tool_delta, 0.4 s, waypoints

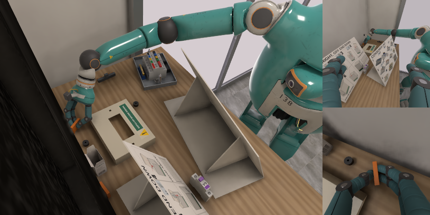R -259 708 474, -26 82 -51, -89 0 46, 4, tips 0 -11 145, 12 9 147, -12 10 146. L 424 326 158, -71 40 58, 63 0 78, 126, tips 0 75 145, 12 -74 147, -12 -74 147. Base. Camera 739, 5 78 62, 100 -7 0

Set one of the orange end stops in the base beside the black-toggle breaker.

R541495403479489538496t500512495i500491496m500491496 B500500500
